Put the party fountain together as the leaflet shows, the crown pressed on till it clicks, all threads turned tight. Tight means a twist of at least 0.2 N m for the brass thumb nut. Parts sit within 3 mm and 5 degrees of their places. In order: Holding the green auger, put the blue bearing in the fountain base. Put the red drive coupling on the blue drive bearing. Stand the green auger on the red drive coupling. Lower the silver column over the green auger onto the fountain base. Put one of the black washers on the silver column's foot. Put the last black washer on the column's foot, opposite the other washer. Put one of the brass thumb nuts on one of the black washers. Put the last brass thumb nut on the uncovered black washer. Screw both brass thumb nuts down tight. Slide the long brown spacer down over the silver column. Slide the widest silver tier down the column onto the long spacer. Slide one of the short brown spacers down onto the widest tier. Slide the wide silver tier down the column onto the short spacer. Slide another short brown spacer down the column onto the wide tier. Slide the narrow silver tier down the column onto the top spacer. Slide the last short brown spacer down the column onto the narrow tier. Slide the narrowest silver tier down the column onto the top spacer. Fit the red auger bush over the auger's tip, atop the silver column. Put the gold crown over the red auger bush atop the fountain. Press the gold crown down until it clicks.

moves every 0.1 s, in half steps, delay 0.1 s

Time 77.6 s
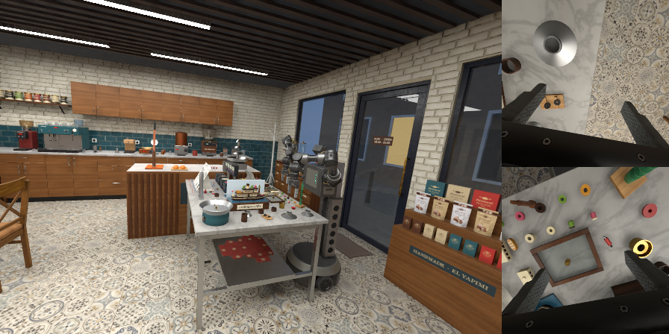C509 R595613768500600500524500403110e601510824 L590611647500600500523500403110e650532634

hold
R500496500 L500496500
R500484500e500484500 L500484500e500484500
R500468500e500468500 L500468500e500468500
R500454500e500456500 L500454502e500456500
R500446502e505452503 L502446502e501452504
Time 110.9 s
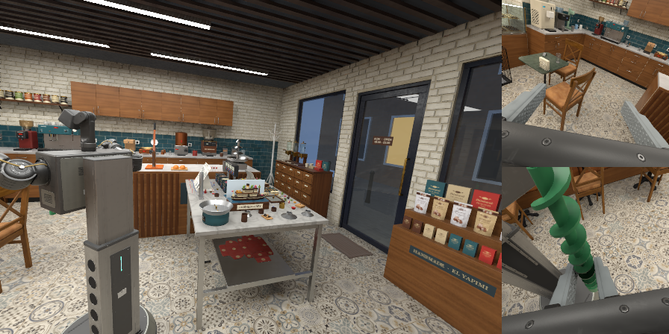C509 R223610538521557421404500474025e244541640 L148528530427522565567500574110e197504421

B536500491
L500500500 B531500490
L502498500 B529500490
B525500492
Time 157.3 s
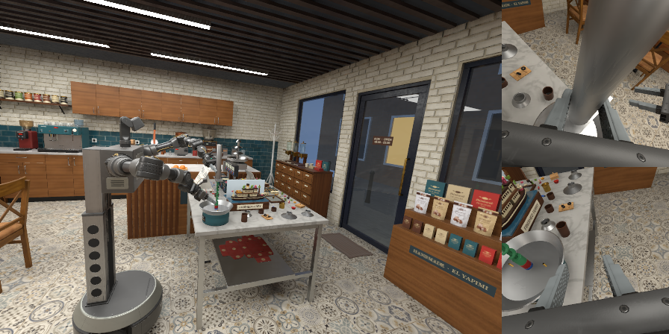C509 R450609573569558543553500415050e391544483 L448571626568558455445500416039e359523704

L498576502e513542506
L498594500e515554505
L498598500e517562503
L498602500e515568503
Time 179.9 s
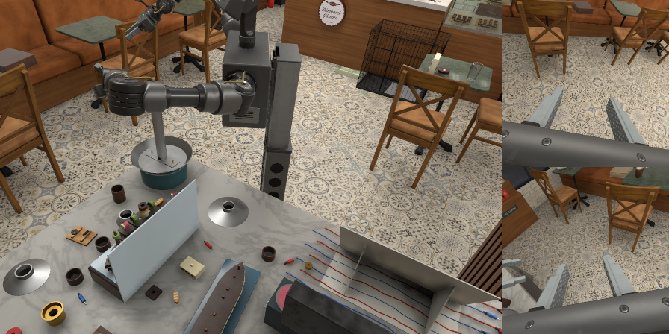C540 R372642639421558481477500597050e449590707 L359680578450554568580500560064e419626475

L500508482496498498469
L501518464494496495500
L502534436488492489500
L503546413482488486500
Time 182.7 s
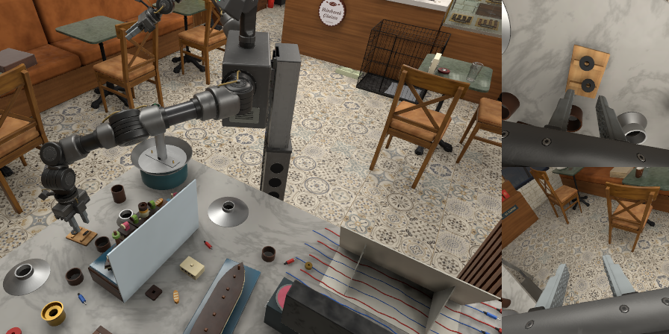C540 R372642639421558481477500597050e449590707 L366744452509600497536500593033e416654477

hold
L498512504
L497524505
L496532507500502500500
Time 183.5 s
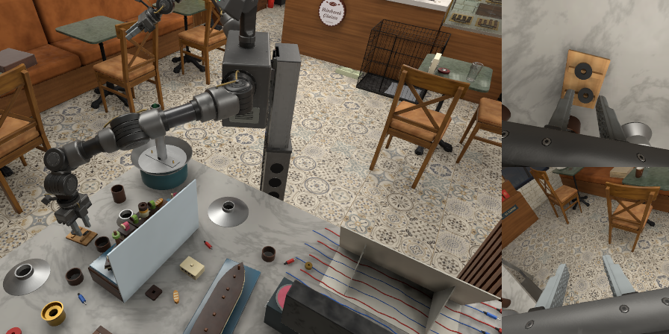C540 R372642639421558481477500597050e449590707 L366751453509600496537500593033e415660480

L500514500
L500508500
hold
L500500500
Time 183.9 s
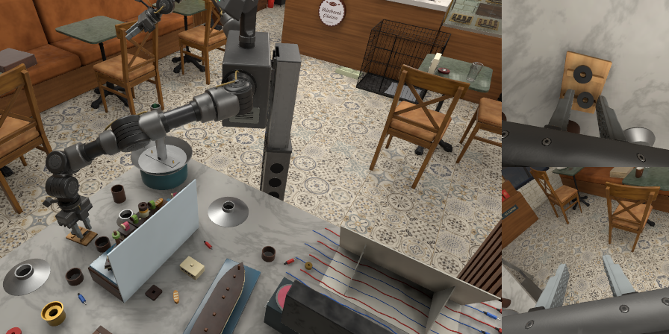C540 R372642639421558481477500597050e449590707 L366754453509600496537500593033e414663481

hold
L500500500500500500484
hold
hold
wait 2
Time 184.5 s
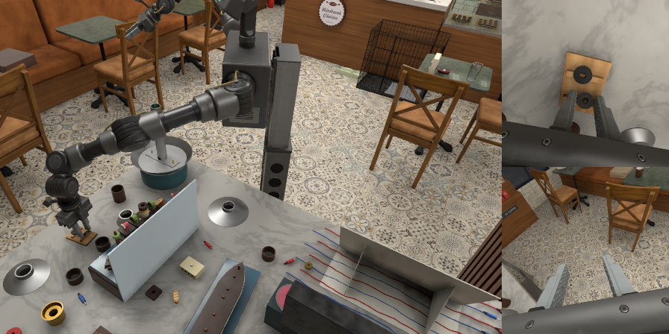C540 R372642639421558481477500597050e449590707 L366754453509600496537500593021e414663482

hold
hold
hold
L500500500500500500518
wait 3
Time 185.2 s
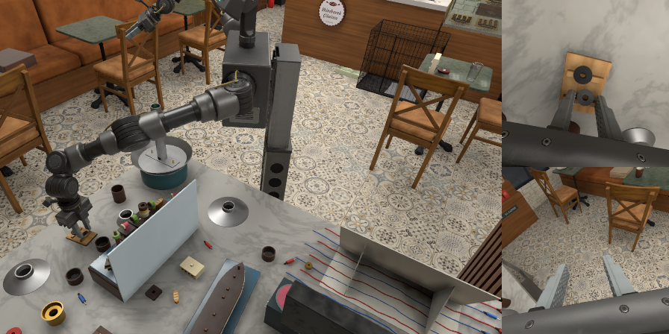C540 R372642639421558481477500597050e449590707 L365754453509600496537500593037e414663482

hold
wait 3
L500494500
L500482500
L500470500
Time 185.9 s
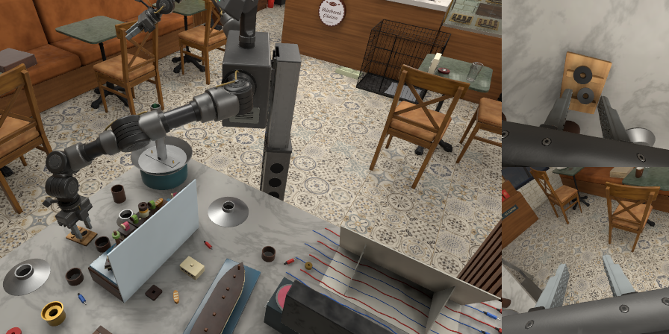C540 R372642639421558481477500597050e449590707 L365753453509600496537500593039e414663482

L502460501
L502460501
L502466501
L500478500
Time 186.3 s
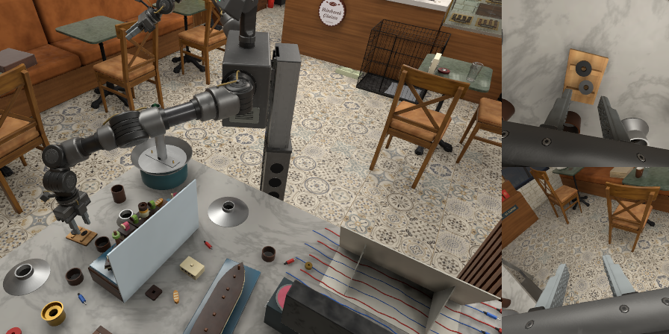C540 R372642639421558481477500597050e449590707 L366746453509600496537500593039e415656478

hold
L500498500
hold
hold
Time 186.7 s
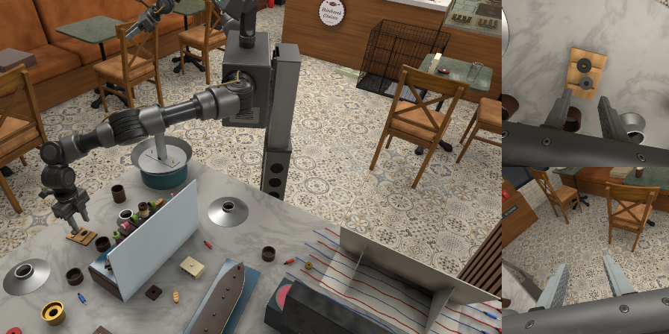C540 R372642639421558481477500597050e449590707 L366744453509600496537500593039e415654478

L499510502504502509500
L495520502509502521500
L492528498512502529500
L491530500510502528500
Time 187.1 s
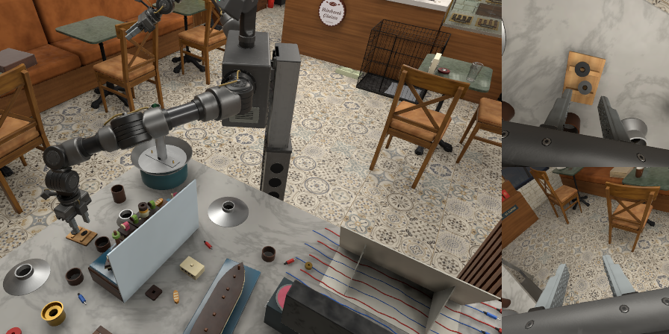C540 R372642639421558481477500597050e449590707 L365746453500600500538500593039e419653471

L495528502508502520500
L495522504
L496518503503500504500
L497516501
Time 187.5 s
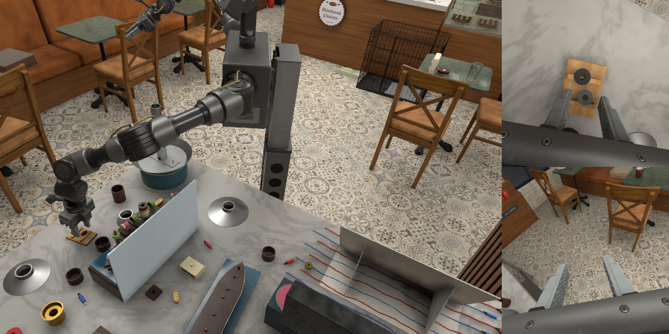C540 R372642639421558481477500597050e449590707 L364752454489599505539500592039e427655461

L501510498
hold
hold
L502500501500500500478
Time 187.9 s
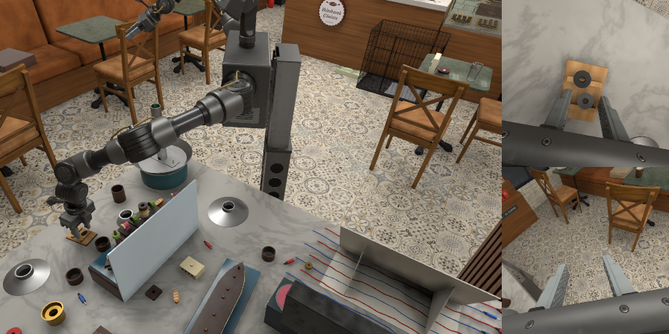C540 R372642639421558481477500597050e449590707 L363753453488599505538500592039e427656461

hold
L500500500
hold
hold
hold
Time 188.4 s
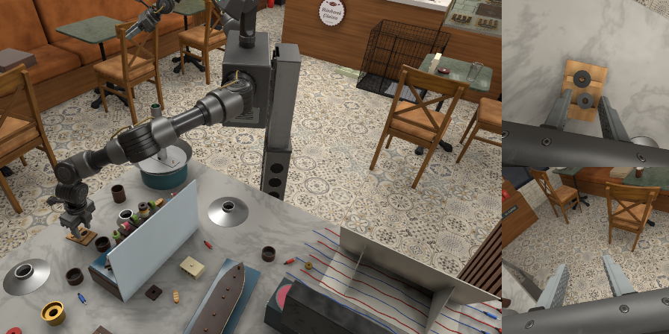C540 R372642639421558481477500597050e449590707 L364753454488599505538500592039e427657461

hold
hold
hold
hold
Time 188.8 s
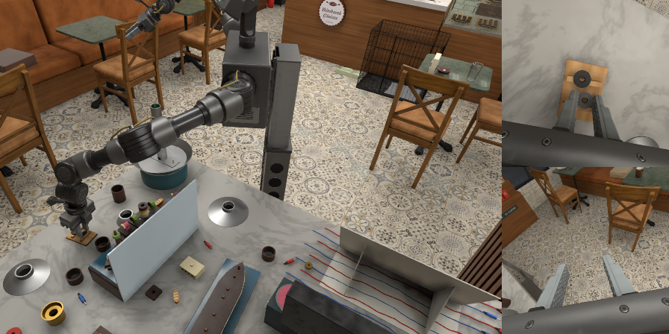C540 R372642639421558481477500597050e449590707 L364753454488599505538500592021e427657461

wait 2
L500482500
L503464504500502500500
L510448519501510503500
L519442542502522505500
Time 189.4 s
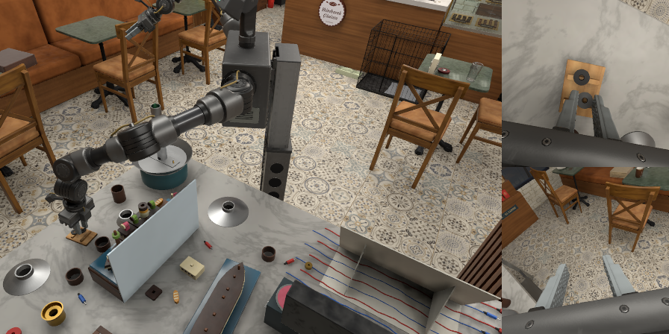C540 R372642639421558481477500597050e449590707 L364749454488599505539500592021e428654460

L533440571505540507500
L543446595509554509500
L550450607511560510500
L551452610511562508500
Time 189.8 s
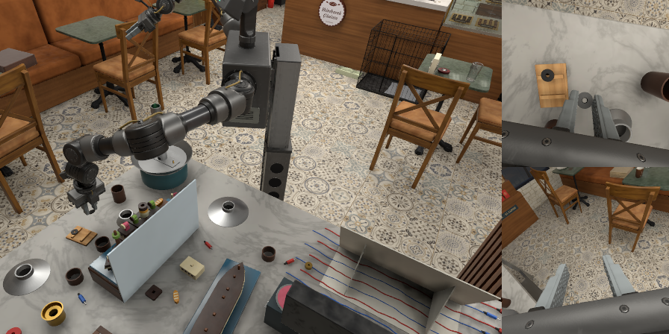C540 R372642639421558481477500597050e449590707 L371737469485598512565501576021e436645451

L551452610512562506500
L550452612515562506500
L551454610515562506500
L549456609516562504500
